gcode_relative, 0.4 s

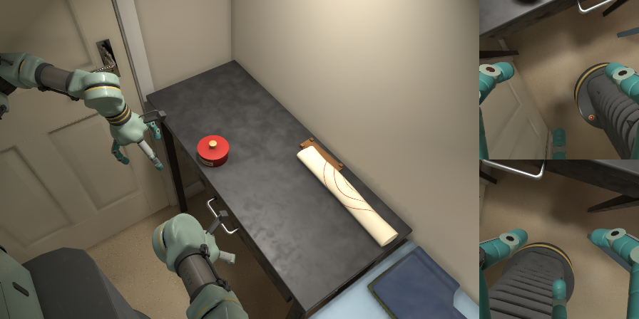R 465 -46 904, 27 12 -96, -20 -96 -17, 78, tips 0 -47 147, 41 24 146, -41 24 147. L 463 279 962, 20 -11 -97, 12 -98 14, 109, tips 0 63 147, 54 -31 147, -54 -31 147. Base. Camera 336 -356 1732, 34 50 -80, 84 -55 2

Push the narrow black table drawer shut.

T1 G91 G1 X0.9 Y-24.1 Z18.5 A-0.2 B1.1 C1.9 S92.2
T1 M100 (thumb) 0.0 -4.9 0.0
T1 M100 (index) 4.6 2.7 0.0
T1 M100 (middle) -3.8 2.2 0.0
T2 G91 G1 X0.0 Y0.0 Z0.0 A0.0 B0.0 C0.0 S109.6
